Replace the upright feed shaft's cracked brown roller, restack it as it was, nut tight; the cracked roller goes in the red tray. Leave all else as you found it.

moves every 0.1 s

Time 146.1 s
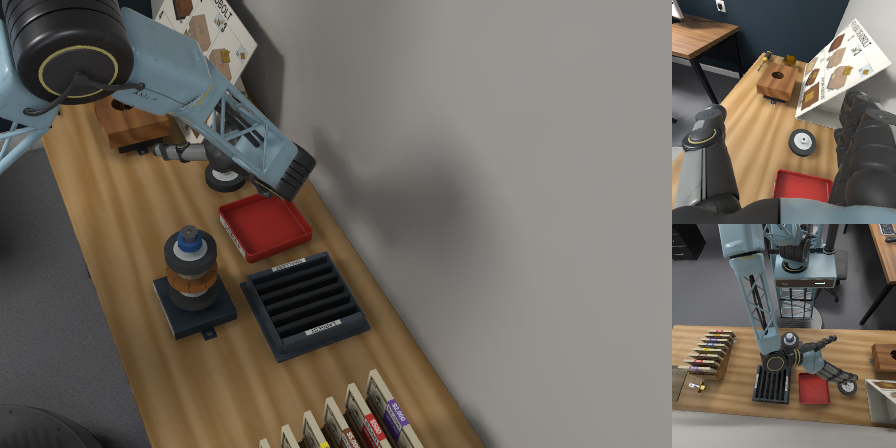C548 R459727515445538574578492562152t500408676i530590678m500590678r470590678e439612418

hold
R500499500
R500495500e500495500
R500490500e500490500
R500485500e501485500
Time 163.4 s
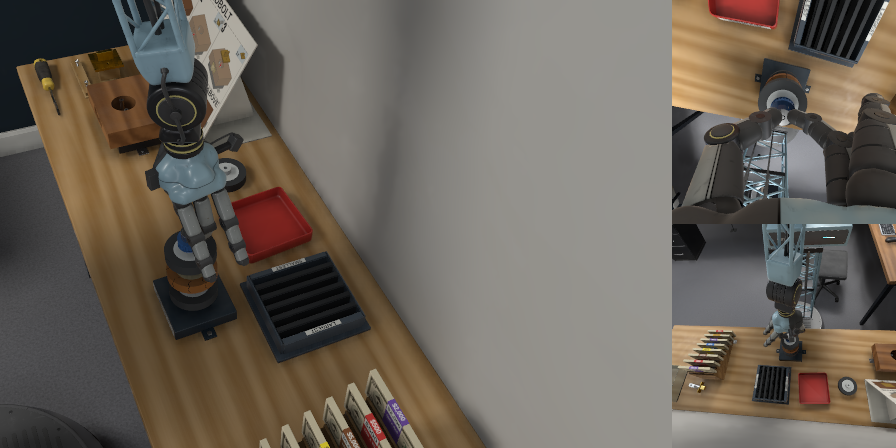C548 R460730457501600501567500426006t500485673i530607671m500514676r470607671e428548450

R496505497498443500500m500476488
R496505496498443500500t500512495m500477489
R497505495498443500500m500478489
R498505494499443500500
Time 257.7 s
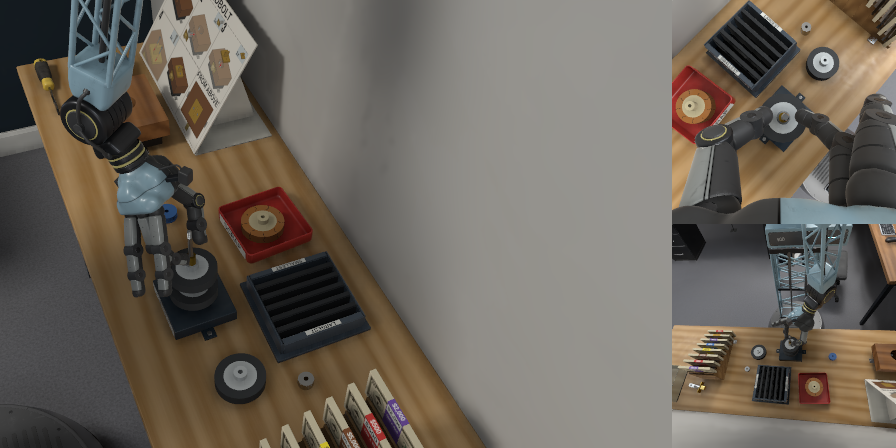C548 R457742458548585477457500410033t500471675i530612667m500527678r470615665e440569463

R500466499t500487500i500507495m500512500r500509493
R501465497500499500500t500487500i500505496m500512500r500506495
R503467494500497500500t500487500i500505496m500512500r500504497
R509482484500495500500t500487500i500506495m500512500
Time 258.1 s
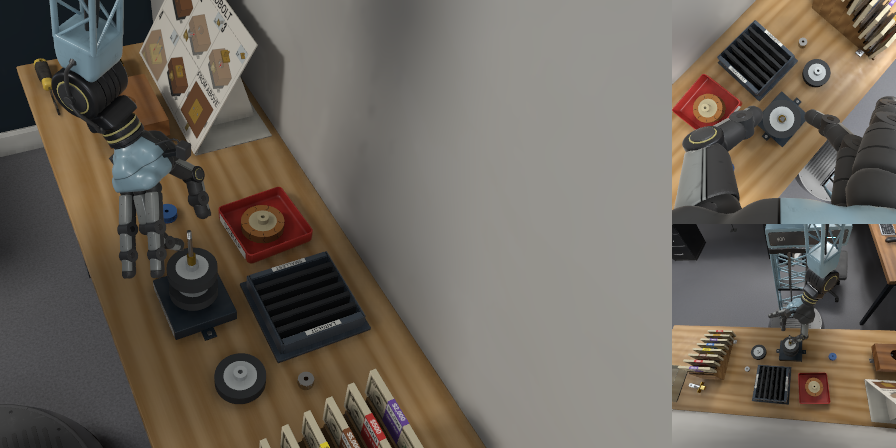C548 R458729457548585478459500409057t500458675i530619662m500539678r470623658e430554456

R516499475500493500500t500487500m500512500
R519513471500492501500t500487500i500503497m500512500
R519517471500492501500t500487500m500512500r500501499
R517519471500492501500t500487500m500512500
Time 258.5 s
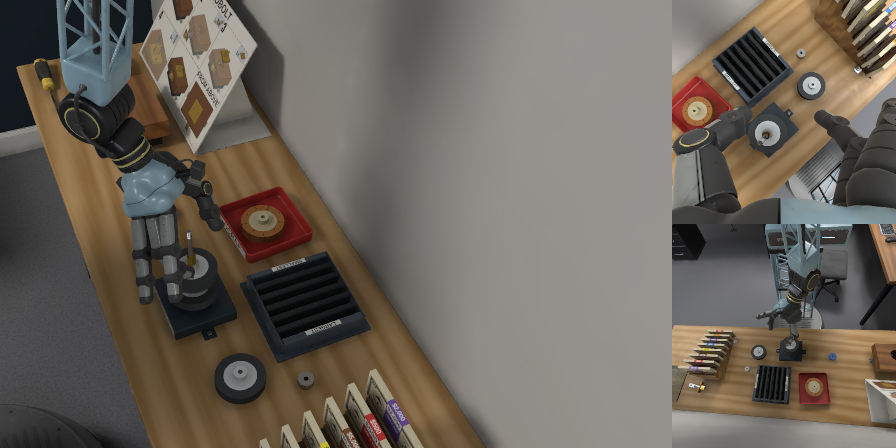C548 R465731445549586484470499405089t500442675i530624658m500555678r470623658e438556446

R517519472501492500500t500487500m500512500
R517521472501492500500t500491500m500509500r500502498
R516521473500492501500
R516522474500491501500
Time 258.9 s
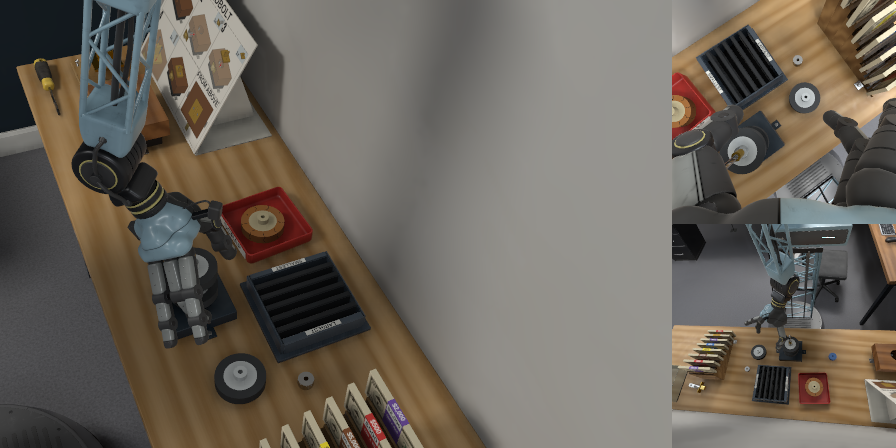C548 R471738435550586489480500402111t500431676i530624657m500566678r470623659e450564434

R515523475500491500500
R515524475501492500500
R514525476501492501500
R513527478500492501500
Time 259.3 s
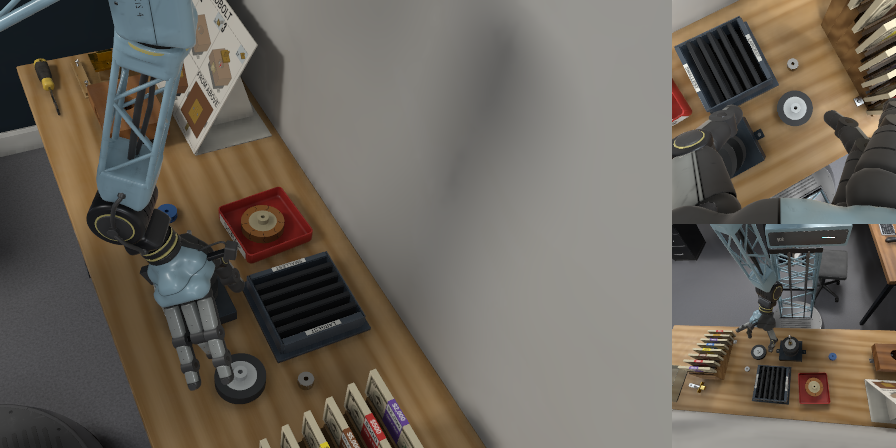C548 R477748424550587496492500400113t500430676i530625657m500567678r470623659e459575420

R512529481500492500500
R509531485501493500500
R506531490501493500500
R503527495
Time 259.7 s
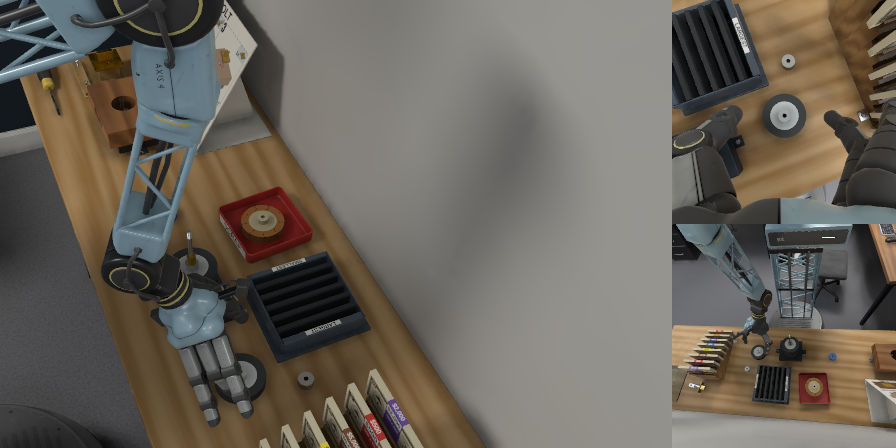C548 R481763416549587503505500400113t500430676i530625657m500567678r470623659e467588410

R501522499500498500500
R500516500
R500511500
R499506500
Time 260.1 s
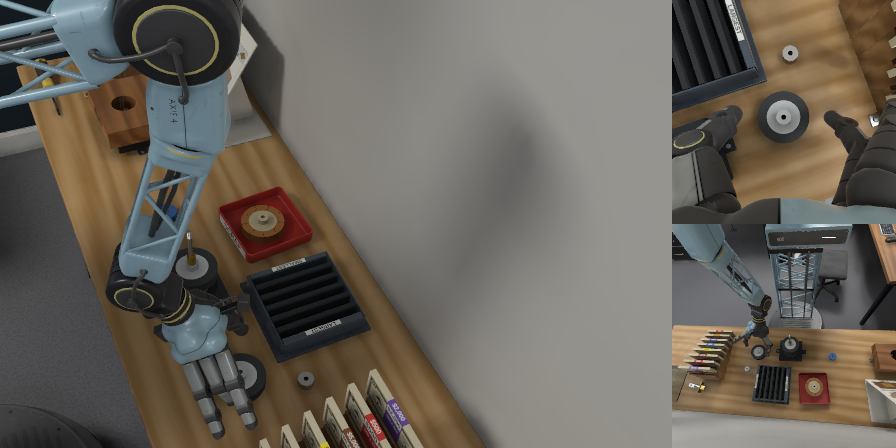C548 R482770416549587504507500400113t500430676i530625657m500567678r470623659e470596408

R500502500
hold
hold
R499508499t500506500m500498500r500502498
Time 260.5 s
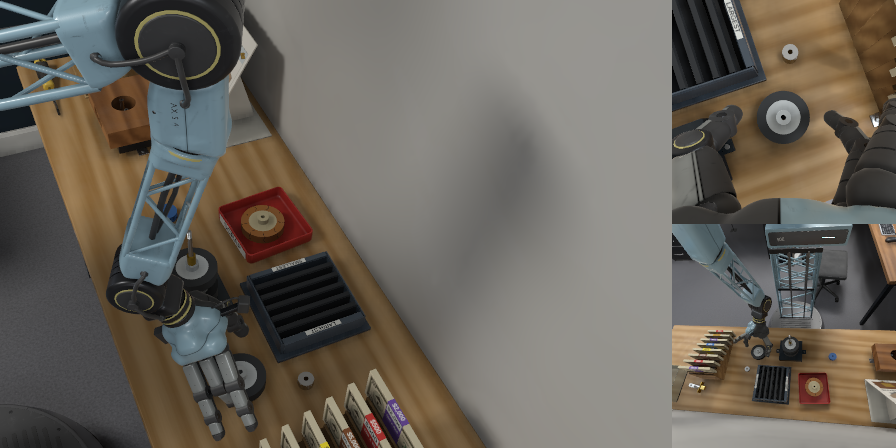C548 R482771416549587504507500400113t500430676i530625657m500567678r470623659e471597408

R498516499t500509500m500495500
R498520499
R500518500t500503500m500495500e506519505
R500514500m500495500e504514506
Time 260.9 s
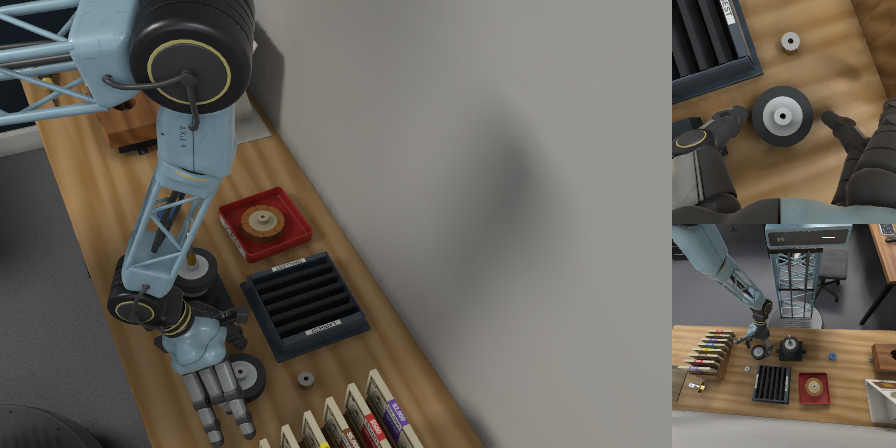C548 R481777416549587504507500400102t500438676i530625657m500563678r470622660e473605409

R500508500m500495500e502508503
R500503500t500501500m500495500e501503500
Rt500503500m500495500
Rt500504500m500495500
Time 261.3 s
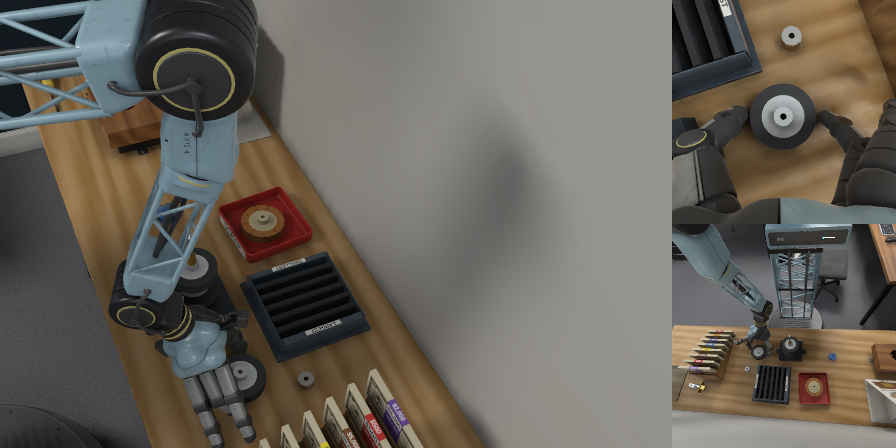C548 R481780416549587504507500400096t500438676i530625657m500557678r470622660e474607409

Rt500504500m500495500
Rt500504500m500495500
Rm500495500
Rt500503500m500495500
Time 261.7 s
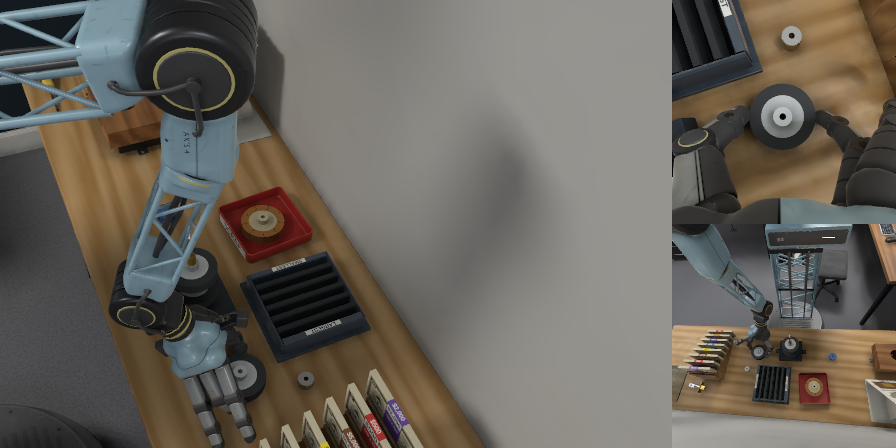C548 R481780416549587504507500400087t500442676i530625657m500552678r470622660e474607409

Rt500499500m500499500
Rt500505500i500498502m500491499r500501499
Rt500511500i500493506m500483498r500498502
Rt500516500m500476497r500494505
Ri500492506m500478497r500492506
R500499500t500517499i500492506m500476497r500491507
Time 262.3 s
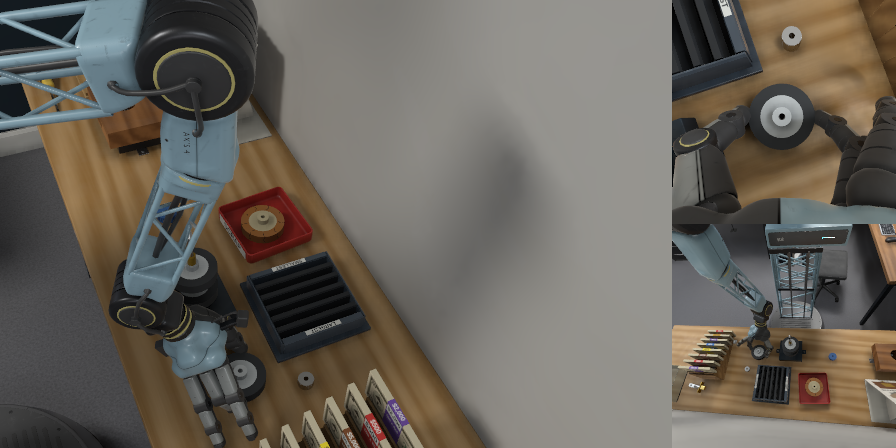C548 R481780416549587504507500400083t500443676i530619662m500549678r470618663e474607409

R500492500t500517499i500492506r500493505
R499482500500501500500i500492505r500493505
R499469500500503500500i500492505m500475496r500496503
R498460501500505500500i500492505r500496502
